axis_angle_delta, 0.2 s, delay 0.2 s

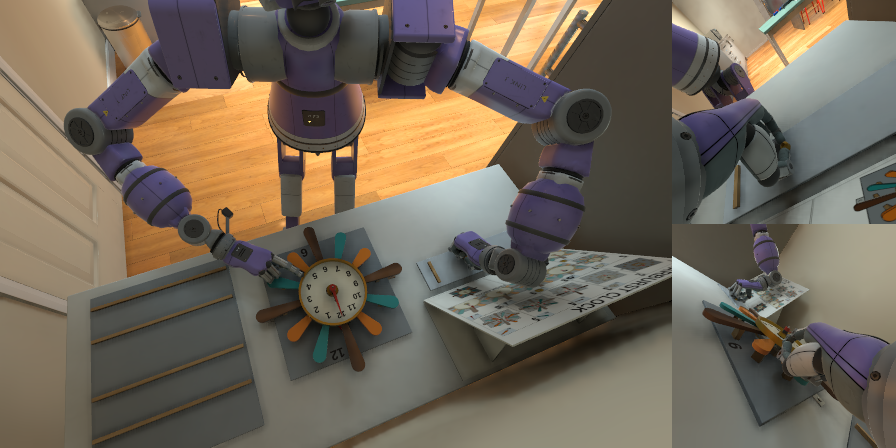R 356 -85 18, 22 48 -85, 35 78 52, 0, tips 33 78 95, 29 110 121, 5 40 64, -10 37 58. L 296 395 -1, 0 0 -100, 94 35 0, 2, tips 18 -34 106, 18 -57 107, 7 -44 72, -10 -40 64. Base. Camera 625 34 785, -48 3 -88, 0 100 3

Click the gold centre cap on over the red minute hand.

right position: 0.1 0.3 -0.5; rotation: -0.92 0.34 -0.20 1.7; thumb: 0.0 0.0 0.0; index: 0.0 0.5 -0.2; middle: 0.0 0.0 0.0; ring: 0.0 0.0 0.0
left position: 0.1 0.1 0.3; rotation: -0.74 0.66 -0.10 0.1; gripper: 0.0; thumb: 0.0 -0.3 0.0; index: 0.0 0.3 0.0; middle: 0.0 0.0 -0.5; ring: 0.0 0.0 -0.3
